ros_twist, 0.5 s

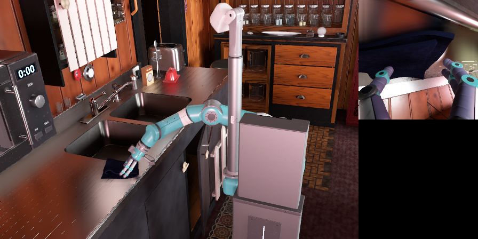R -175 622 933, -40 57 -72, -88 -45 14, 81, tips 0 -49 122, 10 46 123, -10 46 123. Camera -1278 -195 1839, 81 39 -45, 40 -91 -7

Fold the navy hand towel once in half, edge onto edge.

twist: {linear: {x: 0.011, y: 0.012, z: -0.004}, angular: {x: 0.02, y: -0.03, z: -0.11}}
gripper: {position: 0.068}
thumb: {thumb_x: 0.000, thumb_y: 0.006, thumb_z: -0.001}
index: {index_x: 0.000, index_y: -0.007, index_z: 0.000}
middle: {middle_x: 0.000, middle_y: -0.009, middle_z: 0.000}
